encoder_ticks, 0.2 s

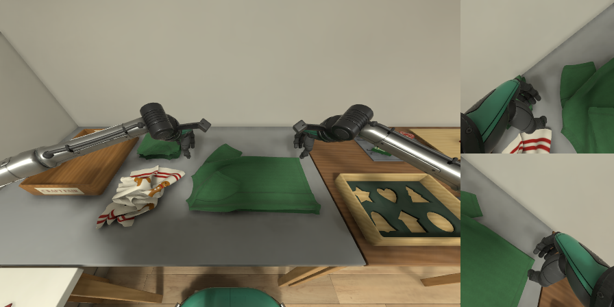R joints 57 62 -51 112 47 -69 46, 553 -252 102, 5 0 -100, 100 0 5, 36, tips 15 22 125, 21 72 126, 4 72 126, -12 73 122, -28 74 110. L joints 79 50 -76 111 44 -73 63, 556 146 100, 3 -1 -100, -100 -1 -3, 35, tips 15 -22 124, 21 -72 125, 4 -72 126, -12 -73 122, -28 -74 109. Torso joints 227. Base. Head 0 36. Camera 150 0 481, 71 0 -70, 0 -100 0
2702,2759,1463,3328,2579,1268,2573,36,15,22,125,21,72,126,4,72,126,-12,73,122,-28,74,110,2944,2622,1182,3310,2553,1216,2770,35,15,-22,124,21,-72,125,4,-72,126,-12,-73,122,-28,-74,109,227,0,0,2048,2047,2459

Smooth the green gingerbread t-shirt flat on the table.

2695,2750,1458,3306,2570,1285,2566,36,15,22,125,21,72,126,4,71,125,-12,72,122,-27,74,110,2943,2556,1175,3242,2535,1221,2768,35,15,-21,124,21,-71,125,4,-71,126,-12,-73,122,-28,-75,109,227,0,0,2048,2047,2459
